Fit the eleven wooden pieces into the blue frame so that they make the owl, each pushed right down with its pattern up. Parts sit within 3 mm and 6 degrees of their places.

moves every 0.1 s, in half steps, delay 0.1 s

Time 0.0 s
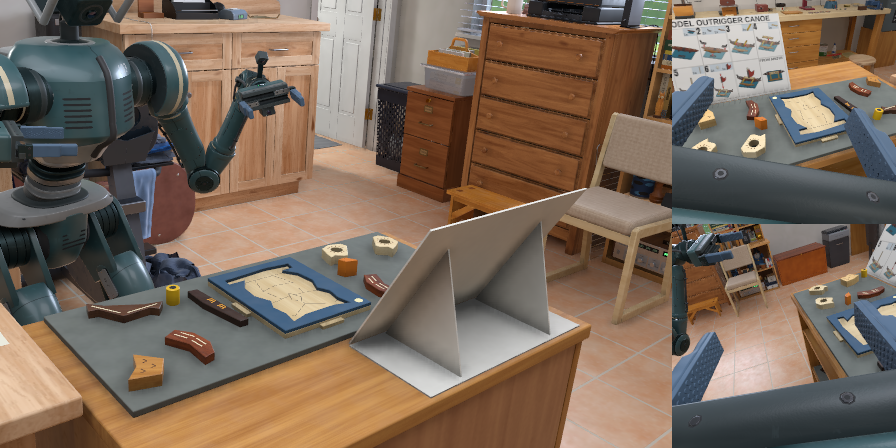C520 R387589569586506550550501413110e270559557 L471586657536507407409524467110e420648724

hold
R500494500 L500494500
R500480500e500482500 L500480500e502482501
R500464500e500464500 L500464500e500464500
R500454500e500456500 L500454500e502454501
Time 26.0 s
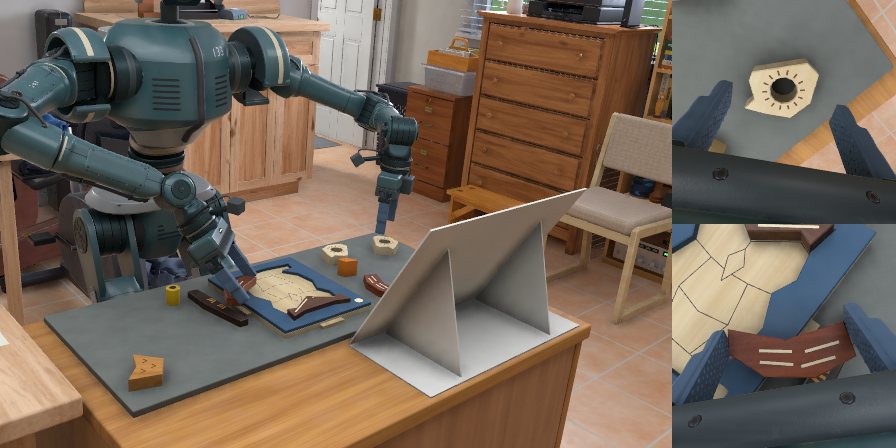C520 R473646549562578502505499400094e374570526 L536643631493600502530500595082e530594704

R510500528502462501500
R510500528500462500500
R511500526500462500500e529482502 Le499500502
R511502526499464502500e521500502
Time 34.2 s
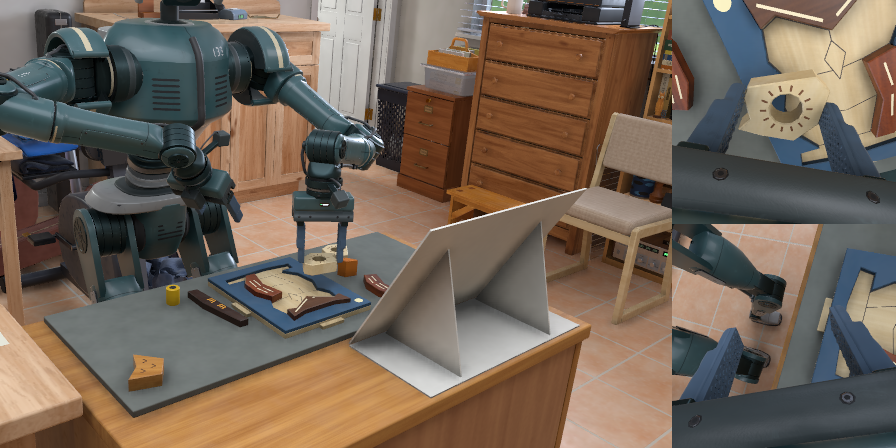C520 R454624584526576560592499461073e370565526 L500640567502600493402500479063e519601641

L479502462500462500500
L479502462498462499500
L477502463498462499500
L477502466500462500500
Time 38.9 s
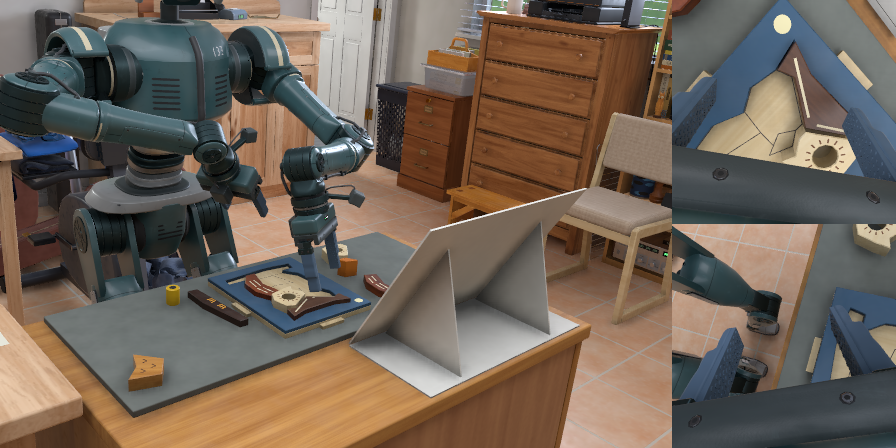C520 R465624594526576560592499461073e386564527 L508644560527596492476499403110e517598635

L548498530498470483500e521476511
L548500530498468483500e519476510
L548500530499468484500e517474507
L546500529502470483500e512474502
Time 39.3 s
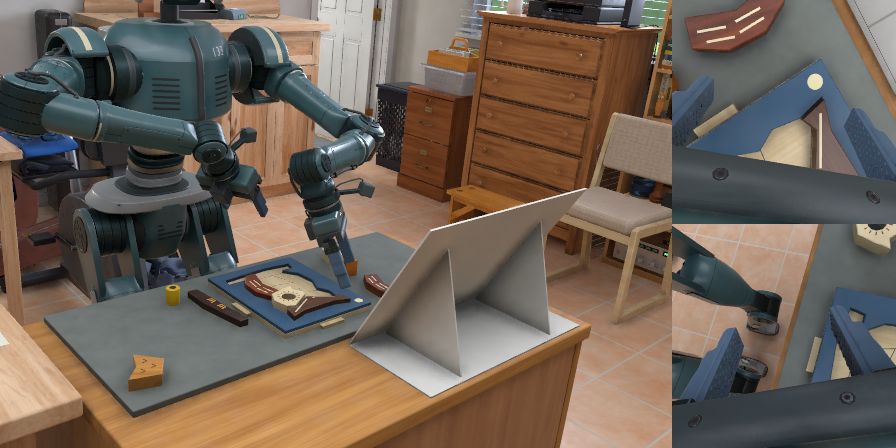C520 R465624594526576560592499461073e386564527 L518644566541591499499499400110e521593638

L546500529502470483500e510476498
L548502530502468483500e508476497
L548502530502468483500e505476494
L542502527504472484500e502482492
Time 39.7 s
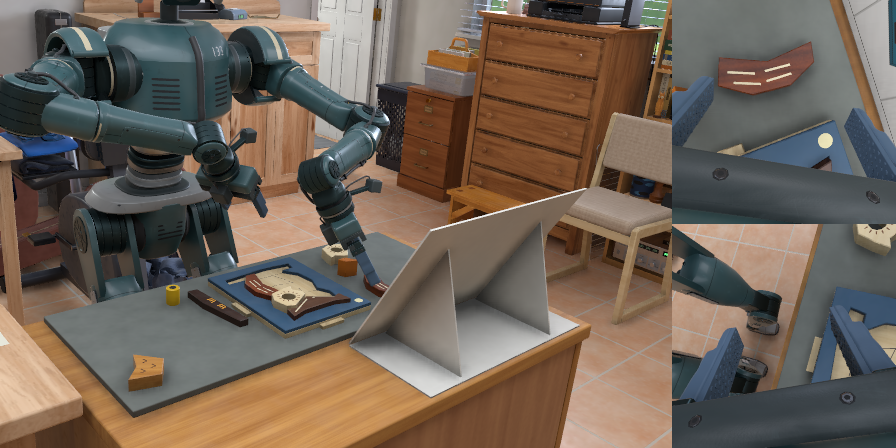C520 R465624594526576560592499461073e386564527 L528644573551586511522500403110e523587637

L537504524505474487500
L531506519506480489500
L522510514504486493500e496496491
L513508509503490495500
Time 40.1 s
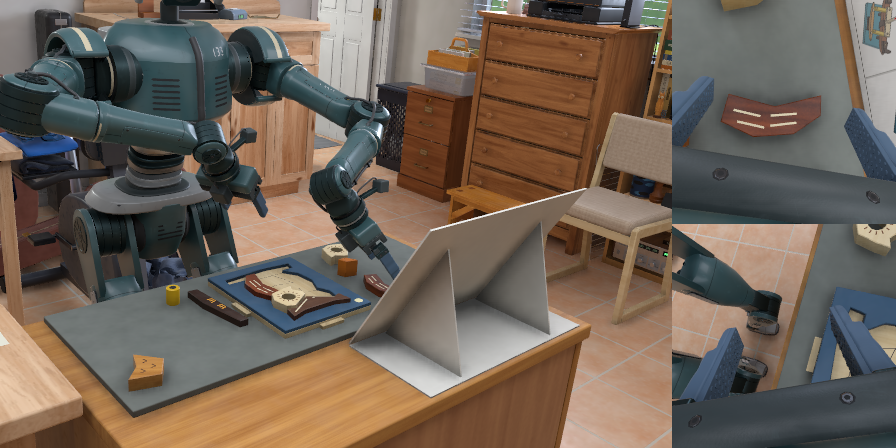C520 R465624594526576560592499461073e386564527 L536646578555580524539500408110e523586636

hold
hold
hold
hold
L497514501
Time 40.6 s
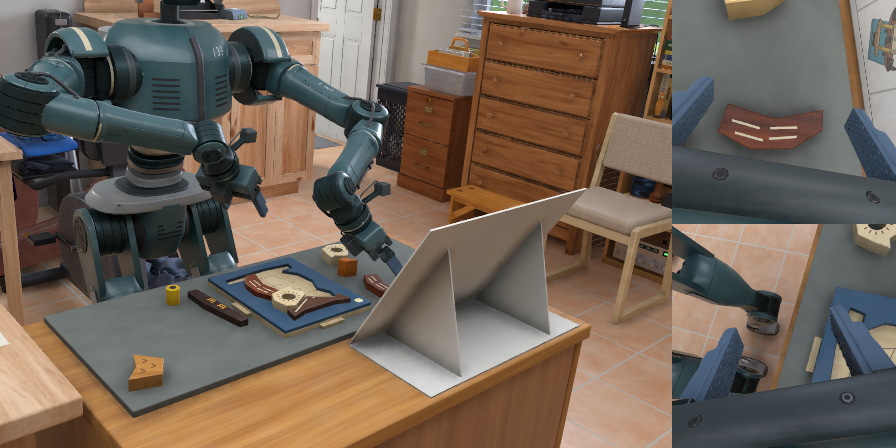C520 R465624594526576560592499461073e386564527 L537646578556579526542500409110e522586635

L495528502
L495534502
L500532500
L500524500498500499500
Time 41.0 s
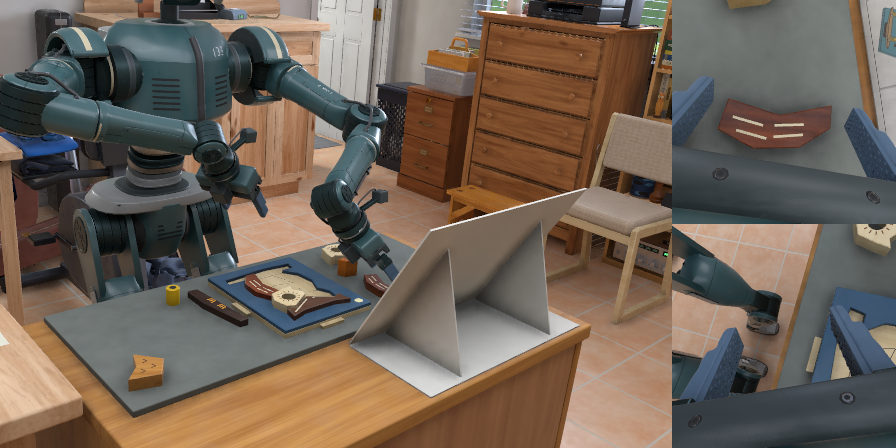C520 R465624594526576560592499461073e386564527 L536652579556579526542500409110e521589635

L500514500
hold
hold
L500500500500500500460
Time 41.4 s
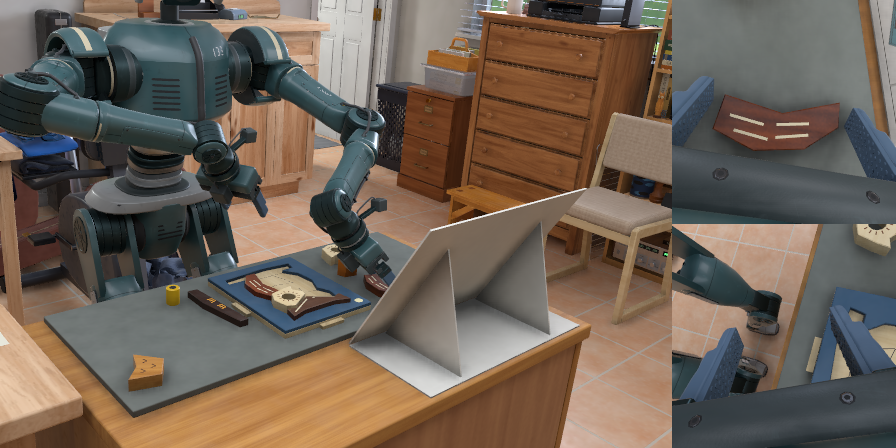C520 R465624594526576560592499461073e386564527 L536654579556579525542499409110e521590635

L500500500500500500460
L500500500500500500460
L500500500500500500460
L500500500500500500490
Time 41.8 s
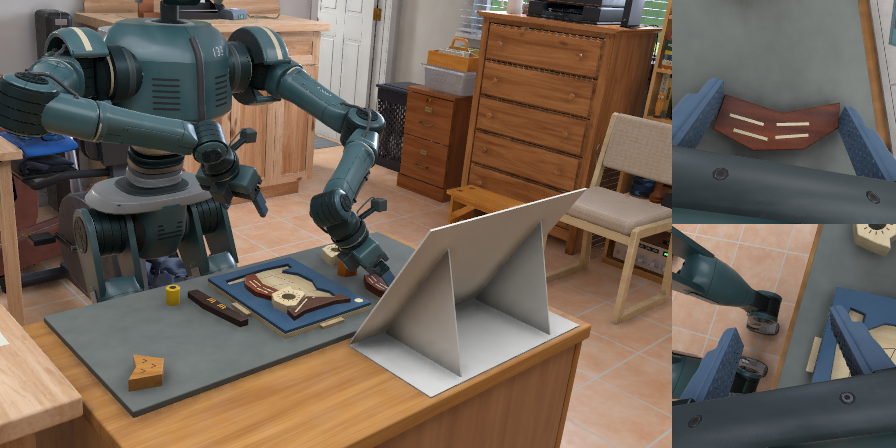C520 R465624594526576560592499461073e386564527 L536654579556579525542499409095e521590635

L500500500500500500490
L500500500500500500490
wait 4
L498480499500504500500
L496462500500510500500
L489462499500520500500
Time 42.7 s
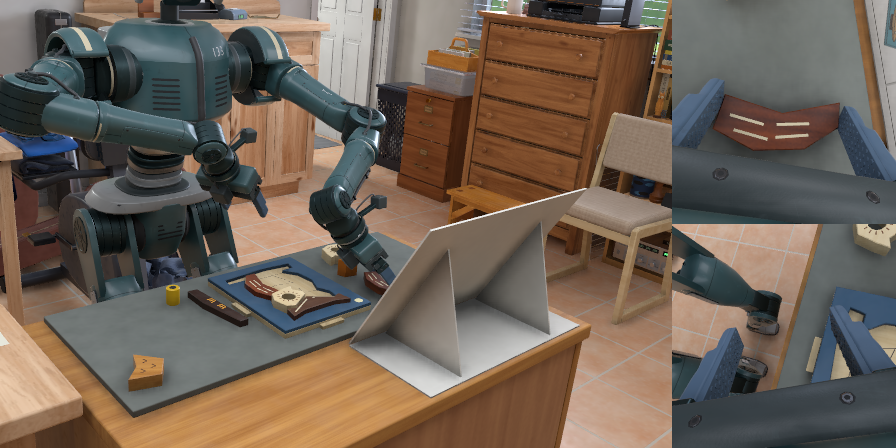C520 R465624594526576560592499461073e386564527 L536650579557579523539499408095e522588636

L484474496502530501500
L482482495502536501500
L480488496500538500500
L481492497500538500500
